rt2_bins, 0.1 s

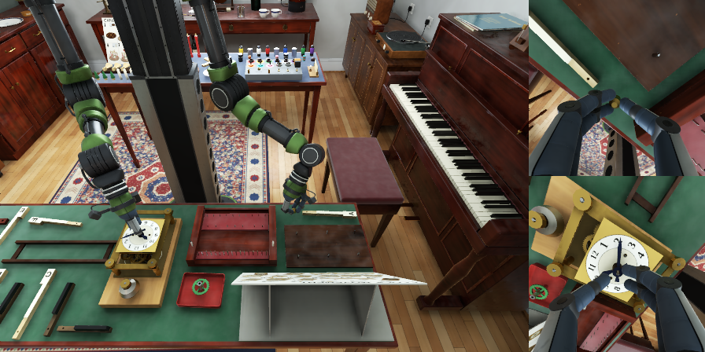R 488 9 948, -3 -3 -100, -81 -59 4, 17, tips 0 -18 146, 12 16 147, -12 17 147. L 350 505 849, -2 4 -100, 63 -77 -4, 5, tips 0 12 144, 12 -10 147, -12 -11 146. Base. Camera 981 401 1655, -71 0 -71, 1 100 -1

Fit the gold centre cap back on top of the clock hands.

0 128 128 131 128 128 128 217 128 127 128 128 128 128 128 129 128 131 118 143 128 128 120 255 128 128 128 128 128 128 128 128 128 128 128 128
